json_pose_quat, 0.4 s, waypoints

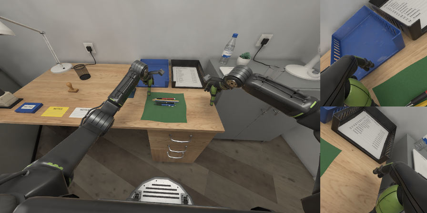R 568 -254 816, 0 1 -100, 100 -3 0, 96, tips 15 -12 123, 24 106 124, 6 106 126, -10 40 66, -22 39 59. L 670 96 780, 0 -4 -100, -100 4 0, 96, tips 15 12 123, 24 -106 124, 6 -106 125, -10 -40 66, -21 -39 59. Base. Camera 102 3 1230, 67 4 -74, 5 -100 0
{"right": {"position": [0.568, -0.254, 0.816], "rotation": [0.003, -0.718, -0.696, -0.004], "gripper": 0.096, "thumb": [0.015, -0.012, 0.123], "index": [0.024, 0.106, 0.124], "middle": [0.006, 0.106, 0.126], "ring": [-0.010, 0.040, 0.066], "little": [-0.022, 0.039, 0.059]}, "left": {"position": [0.670, 0.096, 0.780], "rotation": [0.014, 0.692, -0.722, 0.012], "gripper": 0.096, "thumb": [0.015, 0.012, 0.123], "index": [0.024, -0.106, 0.124], "middle": [0.006, -0.106, 0.125], "ring": [-0.010, -0.040, 0.066], "little": [-0.021, -0.039, 0.059]}, "base": [0.000, 0.000, 0.000]}

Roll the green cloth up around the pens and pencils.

{"right": {"position": [0.607, -0.195, 0.816], "rotation": [0.002, -0.718, -0.696, -0.003], "gripper": 0.064, "thumb": [0.015, 0.012, 0.125], "index": [0.024, 0.085, 0.126], "middle": [0.006, 0.085, 0.125], "little": [-0.021, 0.039, 0.059]}, "left": {"rotation": [0.010, 0.692, -0.722, 0.014], "gripper": 0.065, "thumb": [0.015, -0.008, 0.124], "index": [0.024, -0.082, 0.126], "middle": [0.006, -0.085, 0.125], "little": [-0.022, -0.039, 0.059]}, "base": [-0.001, -0.001, 0.000]}
